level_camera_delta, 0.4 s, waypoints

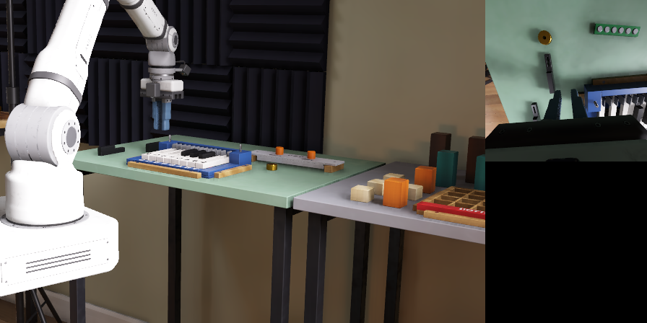R -208 264 1896, 0 100 -1, 83 0 -56, 17. Base. Camera 1119, 0 18 98, 100 -3 0

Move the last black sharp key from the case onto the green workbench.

R578485362500500500500
